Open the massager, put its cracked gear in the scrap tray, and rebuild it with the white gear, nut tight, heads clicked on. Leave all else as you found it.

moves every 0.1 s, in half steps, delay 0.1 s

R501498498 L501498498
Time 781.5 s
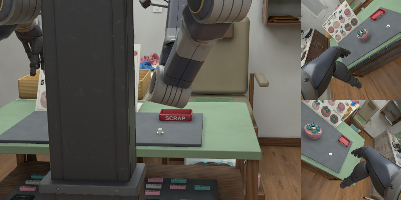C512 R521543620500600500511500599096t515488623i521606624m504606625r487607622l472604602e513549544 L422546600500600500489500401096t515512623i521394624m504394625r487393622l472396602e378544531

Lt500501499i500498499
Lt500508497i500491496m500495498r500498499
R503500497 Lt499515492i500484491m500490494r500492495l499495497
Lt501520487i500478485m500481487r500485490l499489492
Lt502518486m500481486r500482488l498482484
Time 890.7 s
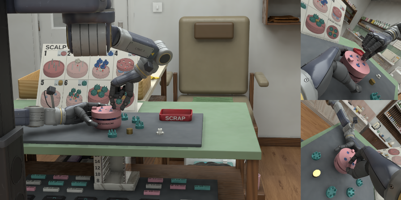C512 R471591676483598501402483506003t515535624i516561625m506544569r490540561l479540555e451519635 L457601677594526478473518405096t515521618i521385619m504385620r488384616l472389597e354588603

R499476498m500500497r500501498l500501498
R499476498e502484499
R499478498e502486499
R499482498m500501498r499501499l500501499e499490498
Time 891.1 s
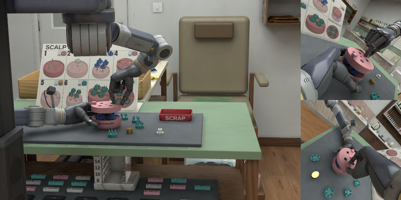C512 R471586676483598501402483506003t515535624i516561625m506544565r491541558l479540552e450516635 L457601677594526478473518405096t515521618i521385619m504385620r488384616l472389597e354588603

R499490496e502494499
hold
Rr500501499l500501499
hold
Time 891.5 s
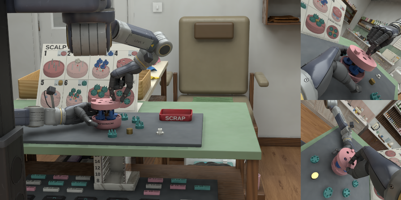C512 R471584676483598501402483506003t515535624i516561625m506545563r490541557l478541551e450514635 L457601677594526478473518405096t515521618i521385619m504385620r488384616l472389597e354588603

R503496497
R523490493500510500500
R548486488500522500500
R573494485502528499500
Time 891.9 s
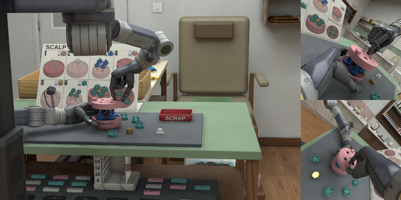C512 R473583676483598501402483509003t515535624i516561625m506545563r490542556l478542551e451514635 L457601677594526478473518405096t515521618i521385619m504385620r488384616l472389597e354588603

R585508483502528499500e554504505
R587518483500528500500e564506504 L499498498
R585520485500528500500
R585522485500528500500
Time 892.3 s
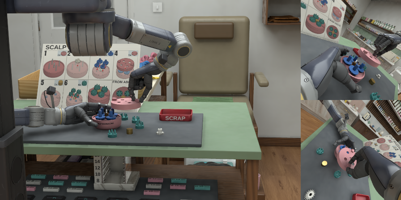C512 R491585673483598505406483529003t515535624i516561625m506545563r490542556l478542551e462514636 L457601677594526478473518405096t515521618i521385619m504385620r488384616l472389597e354588603

R583524484500528500500
R581526484502528499500
R579528485502528499500e564516489
R579528485500528500500e564514485
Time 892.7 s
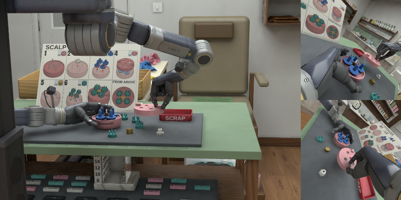C512 R510590670485598509415482549003t515535624i516561625m506545563r490542556l478542551e475519635 L457601677594526478473518405096t515521618i521385619m504385620r488384616l472389597e354588603

R577530485500528500500e559520482
R567532486501528498500e545520484
R551530489501526498500
R527524492500516500500
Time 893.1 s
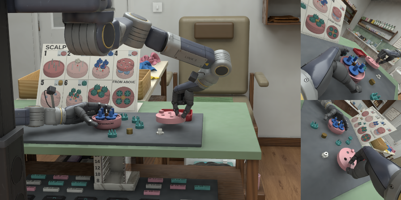C512 R527598668487598512427482566003t515535624i516561625m506545563r490542556l478542551e488523632 L458601677594526478473518405096t515521618i521385619m504385620r488384616l472389597e354588603

R507518496
R498512499
R496506499t502510497i502490497r500501500
R498502499t501503499i501496499
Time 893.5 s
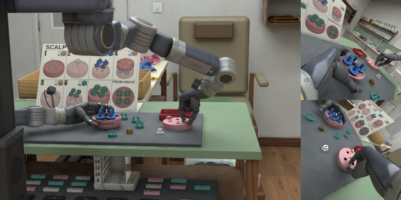C512 R530603667487598512432482571003t515535624i516561625m506545563r490542556l478542551e491526631 L457601677594526478473518405096t515521618i521385619m504385620r488384616l472389597e354588603

Rt500499500i500501500r500499500
Rt499498500i499502500r500499500
Rt499497500i499503500
Rt500496500i500504500
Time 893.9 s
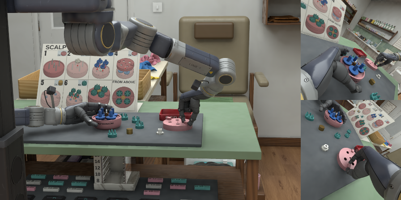C512 R530603667488598512432482571006t515533624i515563625m506545563r490542556l478542551e491526631 L457601677594526478473518405096t515521618i521385619m504385620r488384616l472389597e354588603

Rt500494500i500505500m500500502r500500503l500498504
Rm500499507r500499503l500499503
Rm500500506r500499507l501498506
Rm500500503l500500503
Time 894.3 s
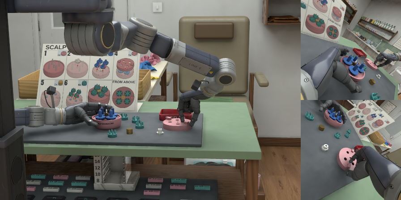C512 R530603667488598512432482571014t515527624i515568625m506544567r490541559l478541554e491526631 L457601677594526478473518405096t515521618i521385619m504385620r488384616l472389597e354588603

Rm500500502l500500503
Rm500500502r500500502l500500502
Rr500500502
Rm500500502
Rm500500502r500500502l500500501
Rm500500502
Rm500500502
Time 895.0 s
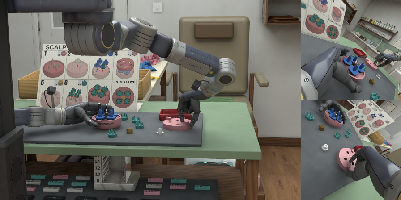C512 R530603667488598512432482571015t515526624i515568625m507544572r490540566l478540559e491526631 L457601677594526478473518405096t515521618i521385619m504385620r488384616l472389597e354588603

Rl501499501
R495496497m500500502
hold
hold
hold
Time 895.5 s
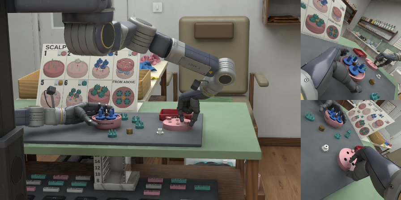C512 R530603667488598512432482571015t515526624i515568625m507544574r490540566l479539559e490526631 L457601677594526478473518405096t515521618i521385619m504385620r488384616l472389597e354588603

R498480499
R498460499t501503500i500496500
R488436502499506498500i500496499m500500499r500500499e472456512
R472420504497510497500i500497500m499500500r499500500e451442517
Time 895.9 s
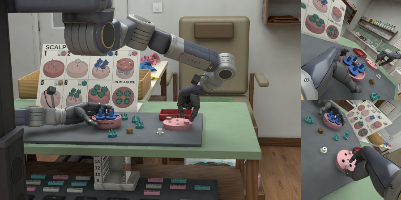C512 R530597667488598512432483571013t515527624i515567625m507544575r490540566l479539559e489524631 L458601677594526478473518405096t515521618i521385619m504385620r488384616l472389597e354588603

R445420510494512495500t500503499i500496499m500500499r500500499e422438519
R419432516493510496500t500507498i501492498m500500498r500500498l500500498e403448516
R402454521493510496500t500501500i500499500m500499500r501500500l501500500e392456509
R394472523494512495500t500504499i500496499m500500499r500500499l500500499e387464500
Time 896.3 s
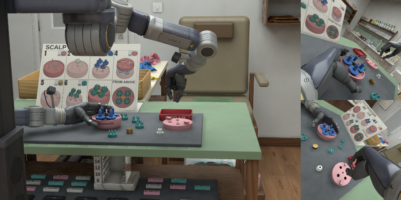C512 R517582670492599510438488578004t515533623i516560624m507544573r490540565l479539559e473511635 L457601677594526478473518405096t515521618i521385619m504385620r488384616l472389597e354588603

R390488522495512497500t500497501i500503501m500500501r500500501l500500501e387476492
R390498522495510497500t500497501i500503501m500500501e393484484
R390508524495510497500i499504501e393490476
R390512524495512497500e399494470
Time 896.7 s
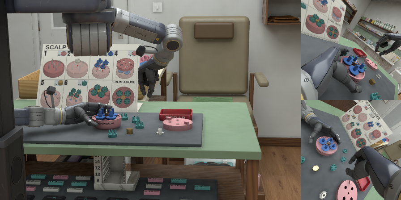C512 R493580675495600506445492583007t515531624i516563625m506543574r490540566l479539559e448504633 L457601677594526478473518405096t515521618i521385619m504385620r488384616l472389597e354588603

R392518522494512495500e408500465
R398524522494510495500e416506462
R418524518495510497500e436506467
R441522511495510497500
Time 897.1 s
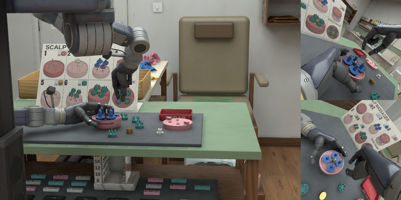C512 R470585680499600502452498588009t515530624i515564625m506543574r490540566l479539559e427504626 L457601677594526478473518405096t515521618i521385619m504385620r488384616l472389597e354588603

R470514505
R492504500500502500500
R501498498502502499500
R501498498
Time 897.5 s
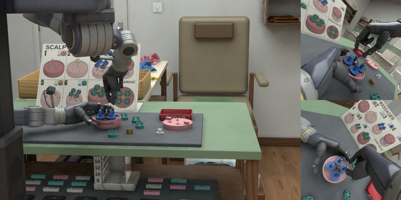C512 R465587682500600500456500590009t515530624i515564625m506543574r490540566l479539559e421505622 L457601677594526478473518405096t515521618i521385619m504385620r488384616l472389597e354588603

hold
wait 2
R501500498
R503500497
hold
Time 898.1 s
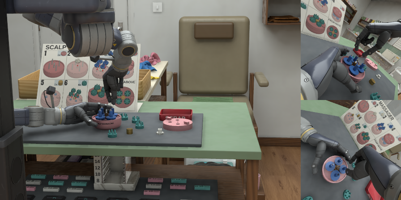C512 R465587682500600501456500590009t515530624i515564625m506543574r490540566l479539559e421505622 L457601677594526478473518405096t515521618i521385619m504385620r488384616l472389597e354588603

hold
hold
R501516498498500501500
R503532497
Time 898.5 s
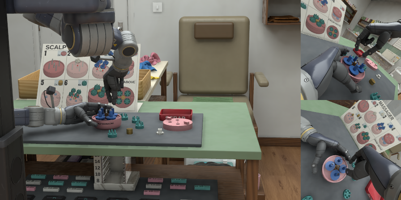C512 R465588682500600500456500590009t515530624i515564625m506543574r490540566l479539559e421505622 L457601677594526478473518405096t515521618i521385619m504385620r488384616l472389597e354588603

R503534497
R501526498e506512507
R499514498
hold
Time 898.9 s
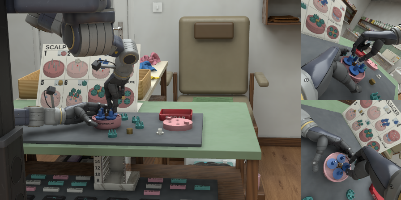C512 R466595681500600500456500590009t515530624i515564625m506543574r490540566l479539559e422509624 L457601677594526478473518405096t515521618i521385619m504385620r488384616l472389597e354588603

hold
Rt500504500i500497500
Rt500505500i501496500
hold
Rt500504500i501496500
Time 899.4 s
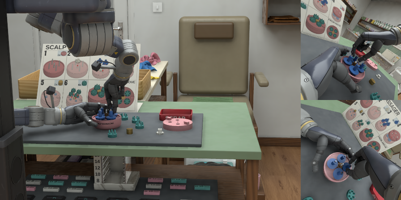C512 R465595681500600500456500590005t515532624i515562625m506543574r490540566l479539559e423509624 L457601677594526478473518405096t515521618i521385619m504385620r488384616l472389597e354588603

Rt500504500i500496500
Rt500502500i500496500
Rt500501500i500499500
Rt500504498i500496498m500500499
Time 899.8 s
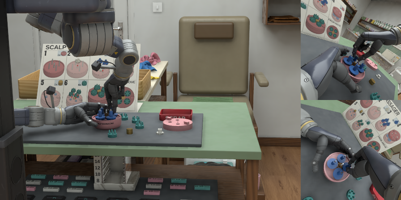C512 R465595681500600500456500590001t515535625i516558626m506543574r490540566l479539559e423509624 L457601677594526478473518405096t515521618i521385619m504385620r488384616l472389597e354588603

Rt501509497i501492497m500500497r500500497l500500497
Rl501500497
R501496498m500500497
R499484498m500500497r500500497l501501498
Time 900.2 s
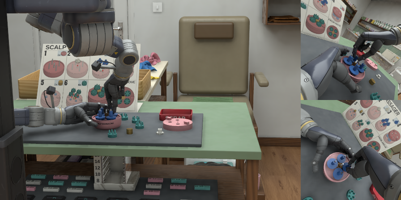C512 R465595681500600500456500590000t515536624i516557625m506543572r490540563l479539557e423509624 L457601677594526478473518405096t515521618i521385619m504385620r488384616l472389597e354588603

R499468498m500500497l500500498
R499454498m500500497r500500497l500500498
R499450498m500500497r500500497l500500498e498472492
R499468498e501478496
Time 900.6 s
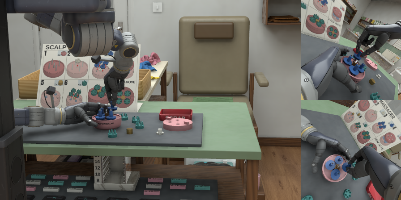C512 R465587682500600500456500590000t515536624i516557625m507544568r491540560l479539554e422506623 L457601677594526478473518405096t515521618i521385619m504385620r488384616l472389597e354588603

R501488498m500500497r500501497l500501498
hold
Rm500500497r499501498l500501498
R503498495
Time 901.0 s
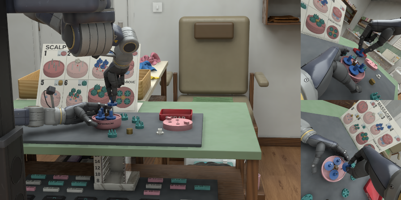C512 R466585682500600500456500590000t515536624i516557625m507544565r491541557l479540552e422503622 L457601677594526478473518405096t515521618i521385619m504385620r488384616l472389597e354588603

R513492481
R525486465502502499500m500501499r500502499l500501499
R539498449
R550512435501502502500e526504517
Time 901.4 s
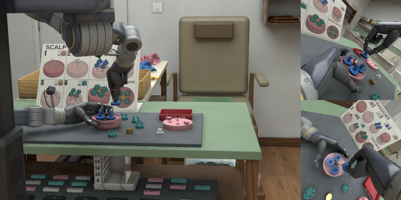C512 R469583677500600501457500590000t515536624i516557625m507544563r490542556l478541551e422502622 L457601677594526478473518405096t515521618i521385619m504385620r488384616l472389597e354588603

R557524431501502502500e534506523
R555528433
R553532434500502500500
R551534435
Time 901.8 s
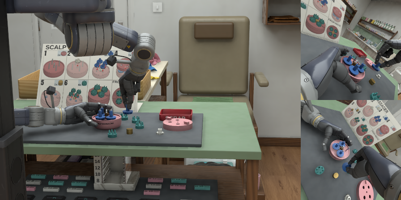C512 R481588662499600501458499591000t515536624i516557625m507545563r490543556l478542551e429504626 L457601677594526478473518405096t515521618i521385619m504385620r488384616l472389597e354588603

R550536435501502502500e552532528
R548538436e558534527
R542536446e554532521
R532534459502502499500
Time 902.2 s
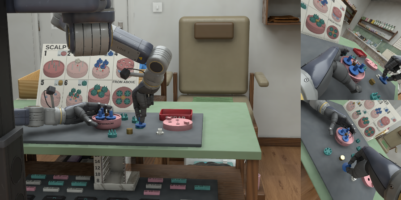C512 R492597649498600502459498591000t515536624i516557625m507545563r490543556l478542551e439511632 L457601677594526478473518405096t515521618i521385619m504385620r488384616l472389597e354588603

R516528476
R503522491
R499512498
R498508499t500506498i501495498
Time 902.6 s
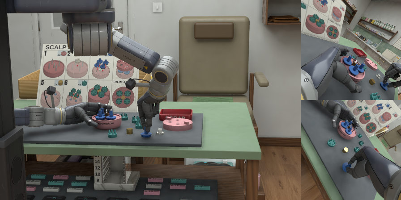C512 R495603645499600503460497592000t515536624i516557625m507545563r490543556l478542551e446517634 L457601677594526478473518405096t515521618i521385619m504385620r488384616l472389597e354588603

Rt500502500i500498500
Rt500499500i500501500
Rt500498500i499502500
Rt500497500i499503500
Rt500496500i499504500
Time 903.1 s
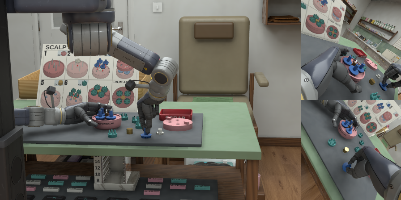C512 R495603645499600503460497592002t515534624i516558625m507545563r490543556l478542551e446518634 L457601677594526478473518405096t515521618i521385619m504385620r488384616l472389597e354588603

Rt500495500i499505500m500500502r500498504l500498504
Rm500499507r500499504l500499503
Ri500503500m500499505r500498507l501498506
Rm500497505l501499503
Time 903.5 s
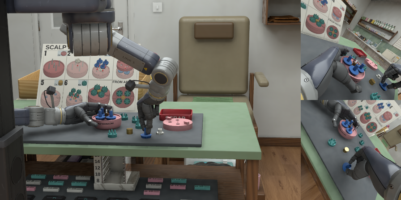C512 R495603645499600502460497592009t515529624i515563625m507544565r490541559l478540553e446518634 L457601677594526478473518405096t515521618i521385619m504385620r488384616l472389597e354588603

Rm500499504r500500504l500500502
Rr500500502l500500502
Rr500500502l500499502
Rm499501502l501499503
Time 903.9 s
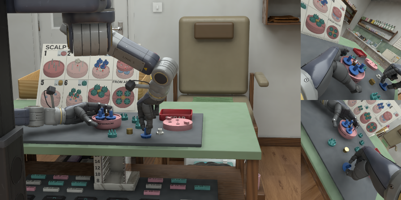C512 R495603645499600502460497592010t515529624i515565625m507542572r490541564l478540557e446518634 L457601677594526478473518405096t515521618i521385619m504385620r488384616l472389597e354588603

Rr500500502
R499496498
R499480498m500501501
R498460501
R487444506t501505499i500495499m500501500r500500499l500500499e481460491
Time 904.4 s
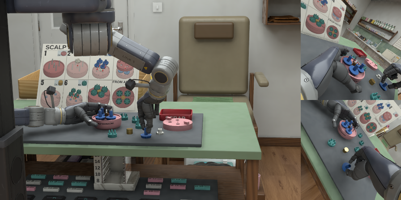C512 R495602645499600503460497592011t515529624i515565625m506543573r490541566l479539559e445517634 L457601677594526478473518405096t515521618i521385619m504385620r488384616l472389597e354588603

R473436514500498500500t501500500i499500500m500500501r500499500l500501500e466448485
R453442531t500504499i500497499m500499500r500500499e444452475
R435452542498498499500t500498501i500501501m500500501r500499500l500500501e427456463
R425464549
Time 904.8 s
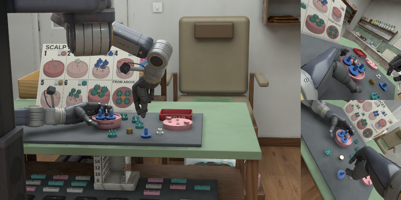C512 R490589649499600503459497591008t515531624i515564625m506543574r490540566l479539559e437507631 L457601677594526478473518405096t515521618i521385619m504385620r488384616l472389597e354588603

R422474553
R420486553500498500500e442484459
R420494555500498500500r500501500e449490461
R422502553500498500500e443524463
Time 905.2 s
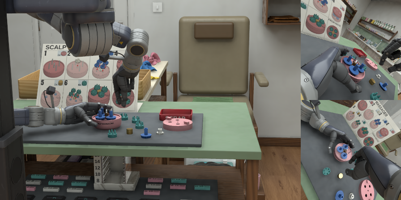C512 R473584660499600501458499591010t515529625i515564626m506544574r490540566l479539560e421501621 L457601677594526478473518405096t515521618i521385619m504385620r488384616l472389597e354588603

R427510549500498500500e452538471
R444518536499498498500e471528481
R463522523e487516491
R484516509500500500500
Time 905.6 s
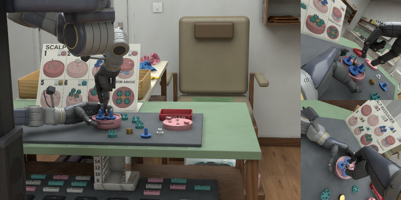C512 R458586671500600500457500590010t515529625i515564626m506544574r490540566l479539560e411506614 L457601677594525478473518405096t515521618i521385619m504385620r488384616l472389597e354588603

hold
hold
hold
R499514498
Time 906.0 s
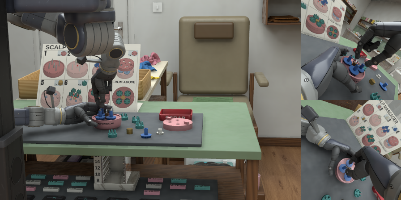C512 R455588672500600500457500590010t515529625i515564626m506544574r490540566l479539560e411507614 L457601677594526478473518405096t515521618i521385619m504385620r488384616l472389597e354588603

R499530498
R502532499500498500500
R502524499
R501512498
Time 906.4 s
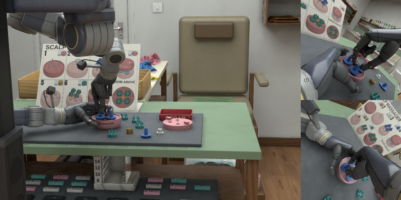C512 R455593673500600500456500590010t515529625i515564626m506544574r490540566l479539560e411510615 L457601677594526478473518405096t515521618i521385619m504385620r488384616l472389597e354588603

hold
hold
Rt500505500i500494500
Rt500506500i500493500
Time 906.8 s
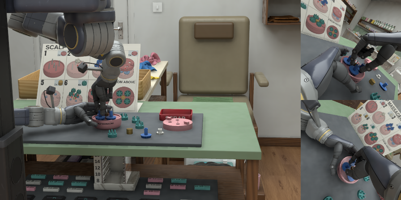C512 R456595673500600500456500590010t515529625i515564626m506544574r490540566l479539560e411512615 L457601677594526478473518405096t515521618i521385619m504385620r488384616l472389597e354588603

Rt500506500i501493500
Rt500506500i501493500
Rt500502499i501497499
Rt500505498i501493497m500500499r500500499l500500499
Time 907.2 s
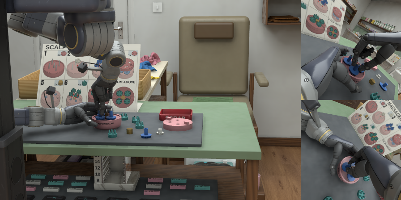C512 R456595673500600500456500590002t515534625i516558627m506544574r490540566l479539560e411512615 L457601677594526478473518405096t515521618i521385619m504385620r488384616l472389597e354588603

Rt501509496i502489495m500500497r500500497l501500497
Rt501510497
R499496496i501491496m500500497r500500497
R499484496m500500497r500500497l501500497
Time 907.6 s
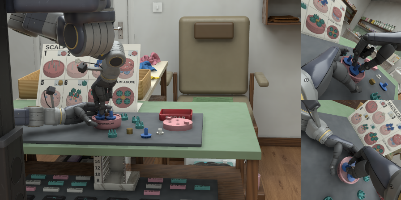C512 R455595673500600500456500590000t515535624i516556626m506544572r490540564l479539558e411512615 L457601677594526478473518405096t515521618i521385619m504385620r488384616l472389597e354588603

R501468498i501491497m500500497e501476498
R501454498t502508498m500500497r500500497e503466495
R501450498m500500497r500500497l500500498
R499468498
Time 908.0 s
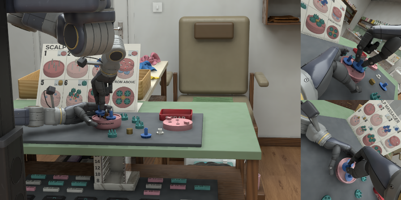C512 R456589673500600500456500590000t515535624i516556626m506544569r491540561l480539555e411507614 L457601677594526478473518405096t515521618i521385619m504385620r488384616l472389597e354588603

R499488498m500500497r499501497l500501498
hold
hold
R525496505500514500500m500500497r500501499l500501499
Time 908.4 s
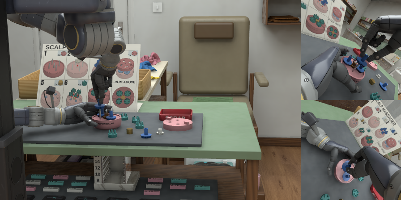C512 R455584672500600500456500590000t515535624i516556626m506544566r490541557l479540553e411505613 L457601677594526478473518405096t515521618i521385619m504385620r488384616l472389597e354588603

R552492512500528500500
R572494516501532502500e529502529
R583500519500532500500m500501499r500501499l500501499e540504536
R587508520500534500500e544508537
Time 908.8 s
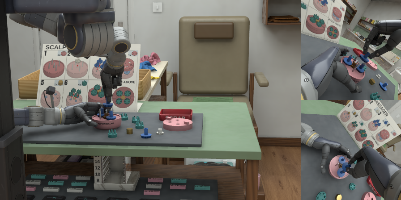C512 R465584675500600500471500596000t515535624i516556626m506544563r490542557l479541552e414505617 L457601677594526478473518405096t515521618i521385619m504385620r488384616l472389597e354588603

R587512520500534500500
R585516519500532500500
R583524519499532498500
R578536516499532498500e544530529
